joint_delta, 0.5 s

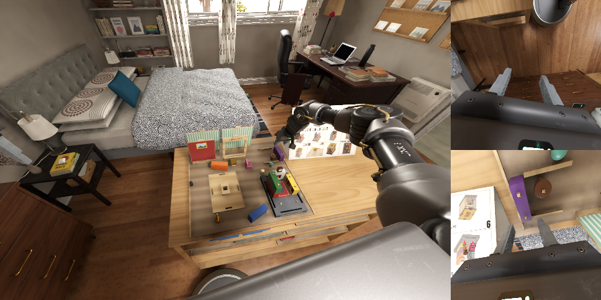R joints 80 45 -105 58 -49 -2 110, 666 -495 97, 34 -3 -94, 8 100 0, 47. L joints 152 45 -131 118 -79 38 -144, 420 360 462, 0 0 -100, -90 44 0, 59. Torso joints 913. Base. Head -15 47. Camera 128 -21 719, 66 -18 -73, -26 -96 0

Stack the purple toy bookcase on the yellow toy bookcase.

R473490502481527497492500 L500499500500500500500500 B500500500
